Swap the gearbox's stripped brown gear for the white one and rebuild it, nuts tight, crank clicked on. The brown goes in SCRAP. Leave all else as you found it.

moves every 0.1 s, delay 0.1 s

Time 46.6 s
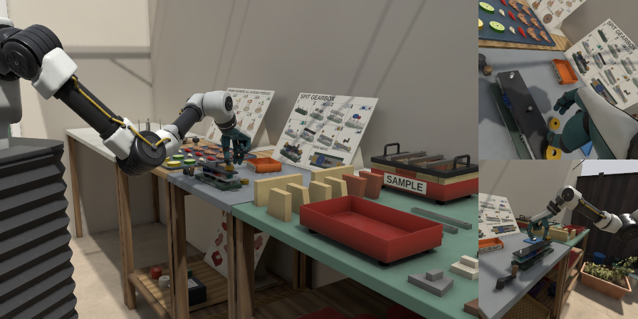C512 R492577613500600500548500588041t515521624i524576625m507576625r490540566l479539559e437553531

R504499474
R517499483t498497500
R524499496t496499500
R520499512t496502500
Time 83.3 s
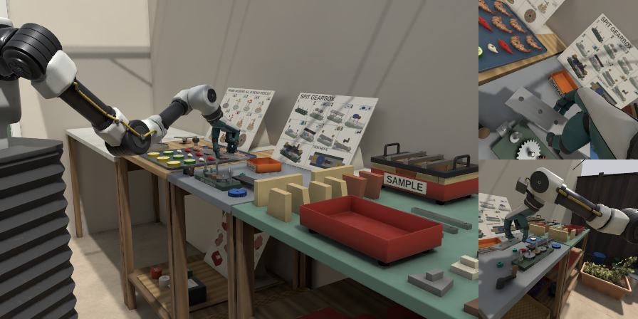C512 R487576640499600499566501575039t515519624i524573625m507573625r490541557l479541552e423547561

R504534516501486499500t502517497r500502499
R501529506
R499519501
R499509499
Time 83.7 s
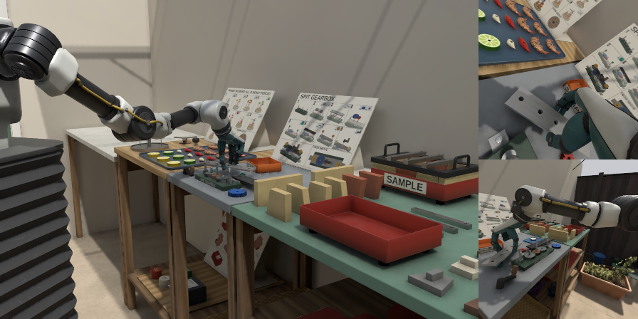C512 R489587648499600499550501586039t515519624i524573625m507573625r490543556l478542551e426539567

hold
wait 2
Rt500511498i500495499m499495498
R498497499t500502500i500499500m500499500
R498496499t500498500i500502500m500502500
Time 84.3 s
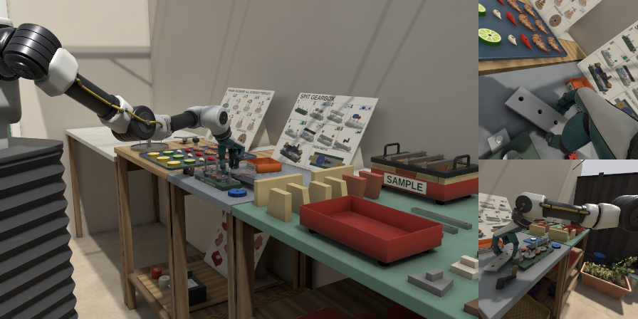C512 R489591648500600500550500587040t516518624i524573625m506573625r490543556l478542551e426539567

R498494499t500496500i500504500m500504500
R499487499t500493500i500508500m500509500r500499501l500499501
R498478498500501500500t500499500i500502500m500503500r500499502
R496465491500507500500r500497504l501497503
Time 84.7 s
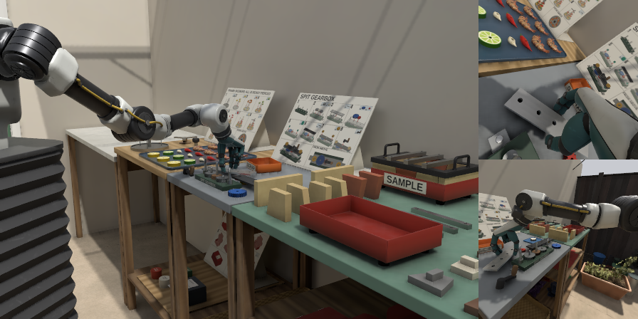C512 R489588648500600500550500587052t515513624i524579625m506579625r490543556l478541551e426539567

R493458482500514500500t500503500i500498500r500498505l501499505
R489461469500520500500l500499504
R486470459500523500500l500500502
R483482451500524501500r500500502l500500502
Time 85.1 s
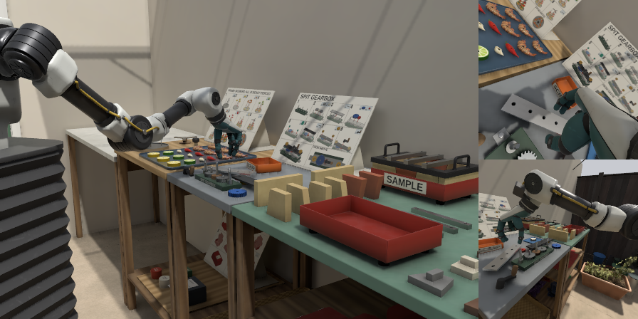C512 R487575641500600500565499576048t516515624i524577625m506578625r490540561l478539556e424545562

R483490450500523501500r500500502
R485500456499519501500r500500502
R488509466499514500500r500500502l501500502
R492523480499508500500r500500502
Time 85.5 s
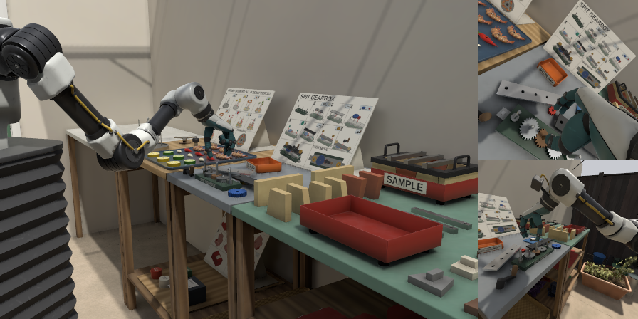C512 R482572625500600501582499557048t516515624i524577625m506578625r490540563l478539558e420556551

R495536491r500500502
R498538498
R499531500t499505500i500495500m500495500
R499518500500500500500
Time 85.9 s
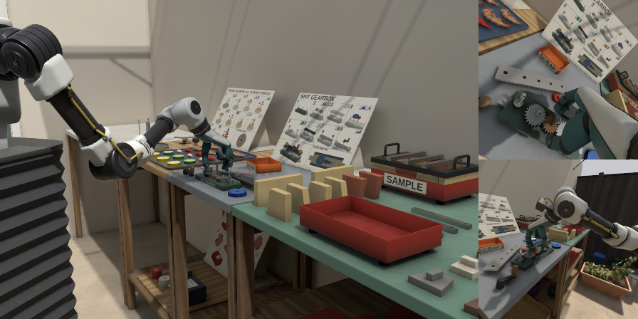C512 R480585620500600500586500552047t515515624i524577625m506578625r490540566l479539559e417561545

R499508499t500505500i500495500m500495500
Rt500504500i500495500m500495500
Rt500504500i500495500m500495500
Rt500504500i500495500m500495500
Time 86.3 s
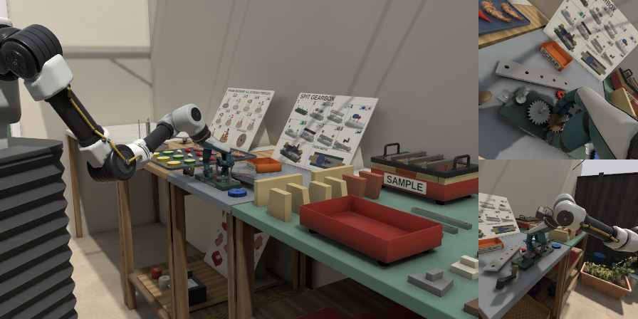C512 R480589620500600500586500552034t515521624i524570625m506571625r490540566l479539559e416562543

Rt500504500i500495500m500495500
Rt500501500i500499500m500499500
Rt500505499i499498499m500498499
Rt501510498i499497499m500497498r500500497l500500498
R498491500t501513497i499495499m500495498
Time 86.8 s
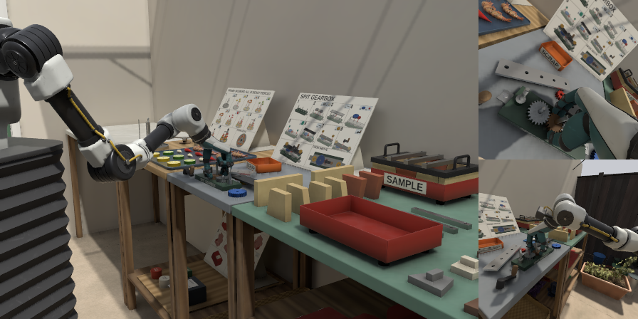C512 R481589620500600500586500552031t515522625i524567626m506568626r490540566l479539559e416562543

R498479500r500500497l501500497
R499465500i499493498m499494498r500500497
R499454500l501501498
R502456506500495500500r500500497l500500498
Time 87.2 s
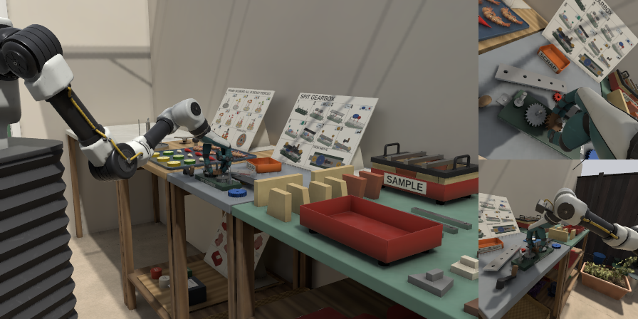C512 R480583620500600500586500551029t515524624i523568625m506568625r490540562l479539556e417561545

R507467517500487500500
R513483529499476500500i500494499r500500497l500500498
R518494539499466500500
R519501541500462500500r500501498l500501498
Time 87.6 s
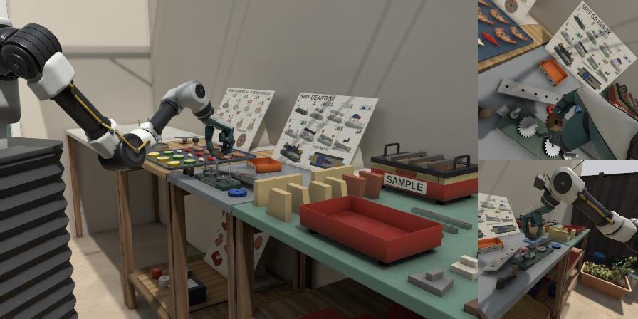C512 R483570626500600500577500564029t515524624i523567625m506567625r490540559l479539554e422555551

R517507539501464500500
R515511534501467500500
R510517526501473500500r499501499l500501499
R507519518501478499500
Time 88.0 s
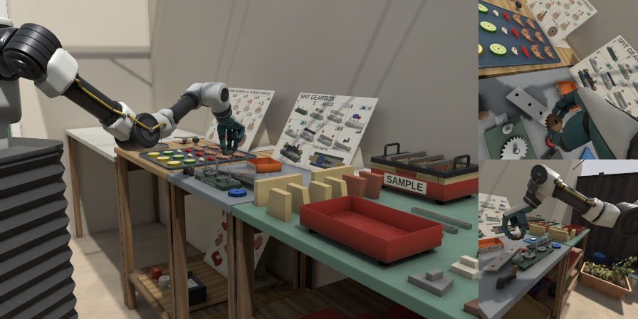C512 R490573640499600499540501592029t515524624i524567625m506567625r490541557l479540552e430542560

R503515508501487499500
Rr500501499l500501499
hold
R498499499
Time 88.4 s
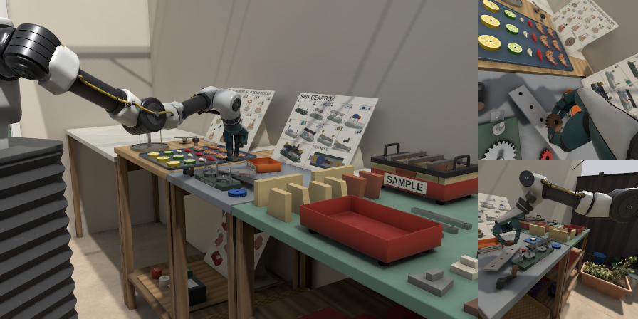C512 R492579645500600499521501598029t515524624i524567625m506567625r490542557l478541552e433534565

hold
hold
B502499500
B509495500
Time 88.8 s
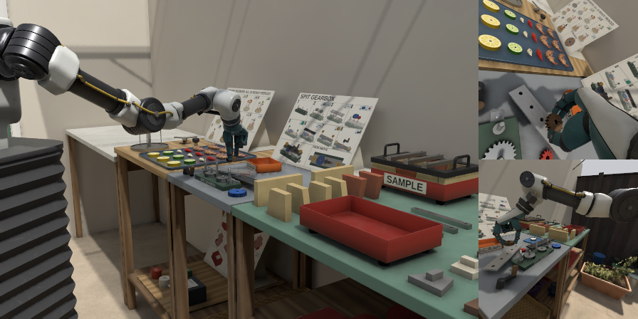C512 R492579645500600500521500598029t515524624i524567625m506567625r490542556l478542551e433534565

B519489500
R501500501 B529484500
B537480500
B541478500
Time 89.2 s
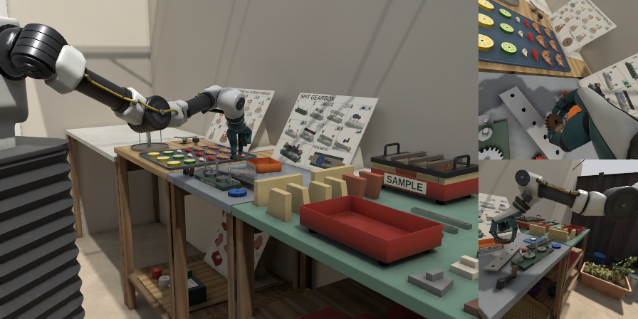C512 R497578649500600500521500598029t515524624i524567625m506567625r490542556l478542551e439533570

B541478501
B539479501
B534482500
B528485500
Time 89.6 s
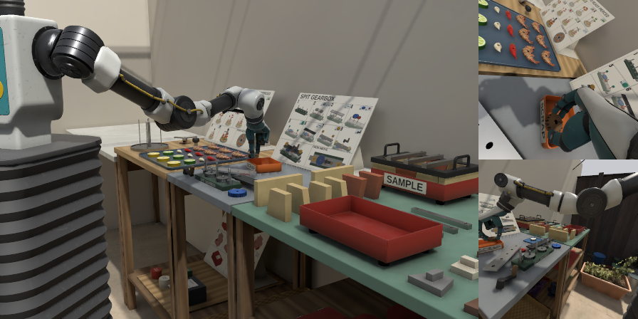C512 R512580662500600499521501598029t515524624i524567625m506567625r490542556l478542551e454534582

B517491500
B507496500
hold
hold
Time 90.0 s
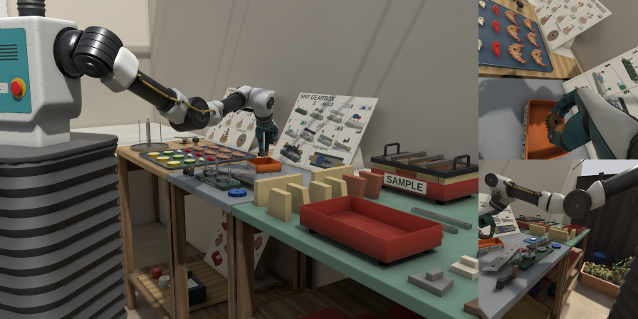C512 R520580669500600499521501598029t515524624i524567625m506567625r490542556l478542551e461535587

Rt500512497m501495499r500501500
hold
hold
hold
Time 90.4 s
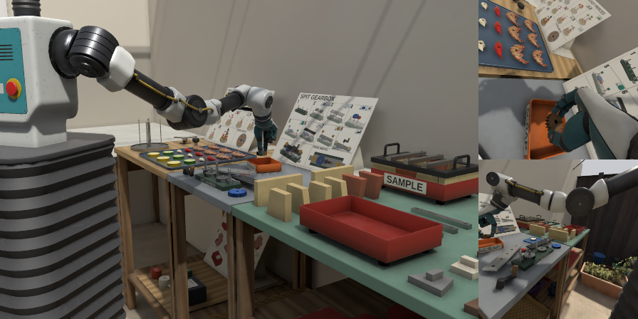C512 R519579668500600500521500598029t514524624i524567625m506568625r490543556l478542551e461534587

hold
hold
R499507497
R500518497
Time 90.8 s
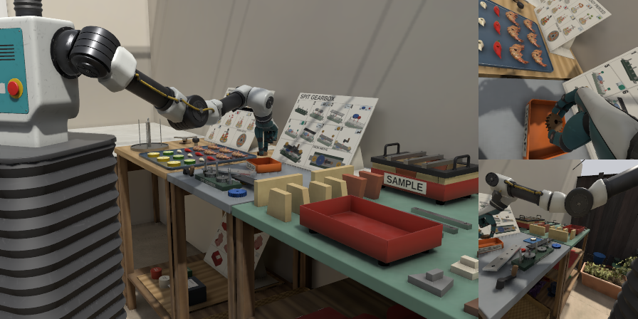C512 R520579668500600500521500598029t514524624i524567625m507568626r490543556l478542551e461534587

R500526497
R499524499t502511498i498493498
R498519499
R498513499
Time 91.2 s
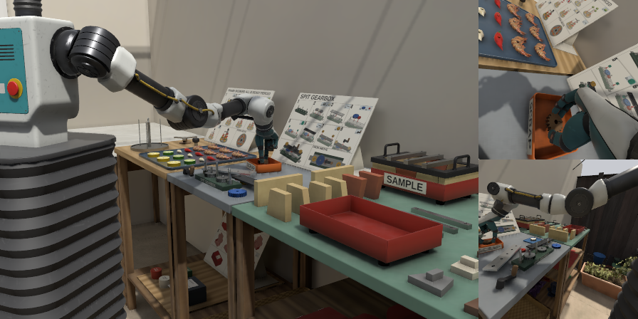C512 R520586667500600499521501598029t514524624i524567625m507568626r490543556l478542551e460534588

R498507499
hold
hold
hold
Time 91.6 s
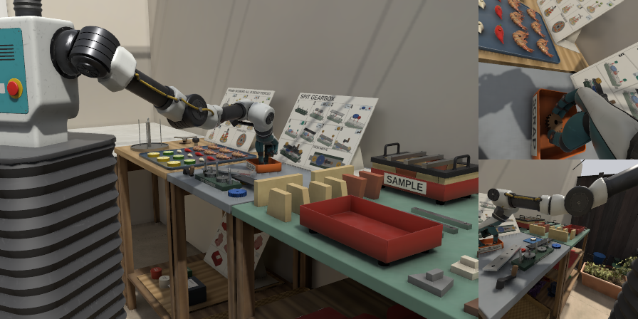C512 R520592667500600500521500598029t515524624i523567625m507567625r490543556l478542551e460533588

hold
R498497499t501509498i500496499m499496499
Rt500503500i500499500m500499500
R498496499t500499500i500501500m500501500
R498493499t500497500i500503500m501503500
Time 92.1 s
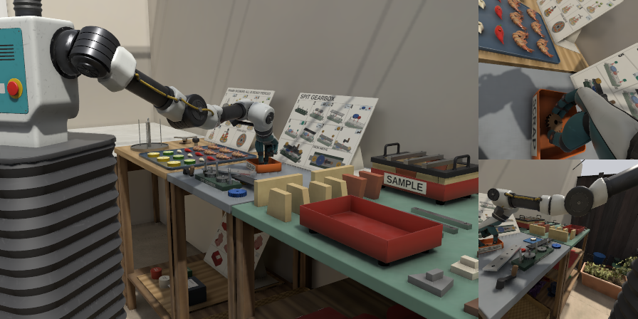C512 R520592667500600500521500598030t514523624i524567625m507568626r490543556l478542551e460533588

R498481499t500495500i500505500m500505500
R499471496500502500500t500499500i500502500m500503500r500499502l500499501
R502470485501510500500t500495500i500507500m500508500r500498503l501498503
R504479471500519500500i500506500m500506500r500499503l501497504
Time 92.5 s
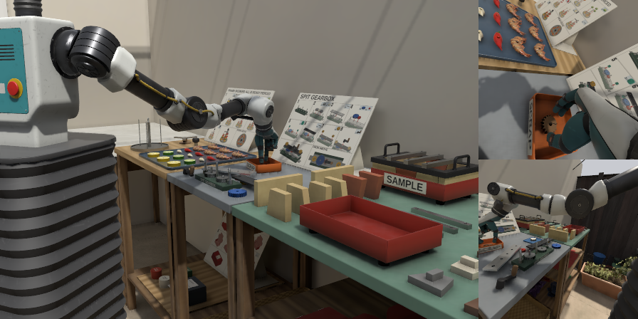C512 R520586667500600500522500598038t514519624i524571625m507572626r490543556l478542551e460535587

R506488456500529500500t501497500r500499506l501499505
R507491448500538500500i500502500r500499505l500499503
R508494443500545500500r500500504
R508496443500549501500r500500502l500500502
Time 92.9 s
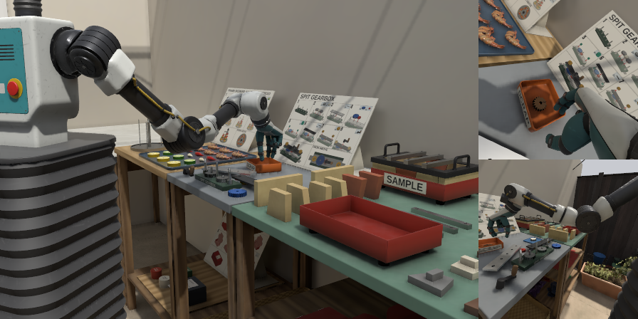C512 R523580651500600500559500581047t515516624i524577625m507578626r490541563l478539556e459548573

R508498443500551501500r500500502
R509499442499552500500
R509501442499550500500l501500502
R510502441499548500500r500499501
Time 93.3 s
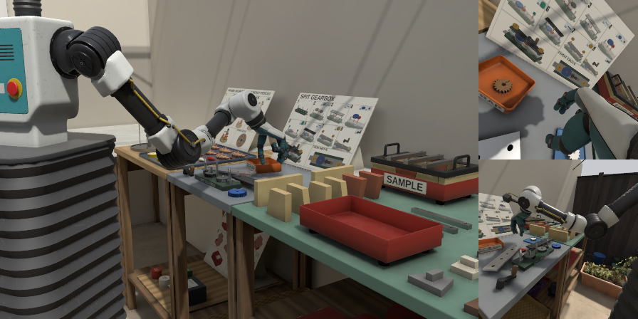C512 R527580630500600501596500529047t515516624i524577625m507578626r490541565l478539558e457556562

R509505447499541500500
R507508455499532500500
R504507471499519500500
R501503486499509500500
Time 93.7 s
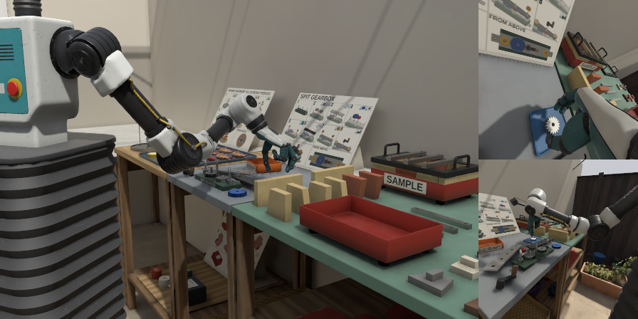C512 R530582613500600501599500484047t515516624i524577625m507578626r490540566l479539560e458558555

hold
hold
R499498500
R500500499500503500500
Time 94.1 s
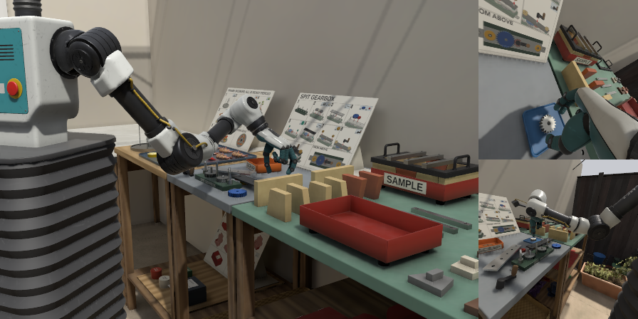C512 R530583609500600500597500476047t515516624i524577625m507578626r490540566l479539560e459558554

R501504499500511500500
R502511499500517500500
R501518500500514500500
R500521499t500505500i500495500m499494499
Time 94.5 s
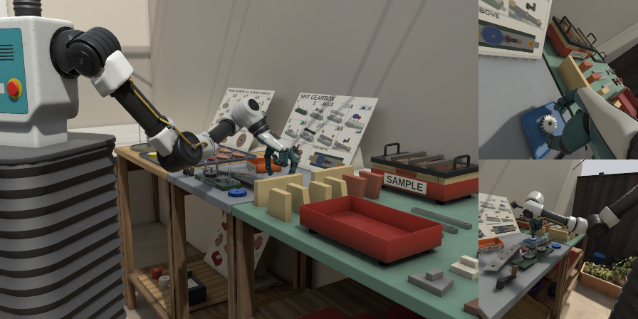C512 R531586609500600500593500462047t515516624i524577625m507578626r490540566l479539560e458557557

R499515499
R499506499t500505500i500495500m500494500
Rt500504500i500495500m500495500
Rt500504500i500495500m500495500
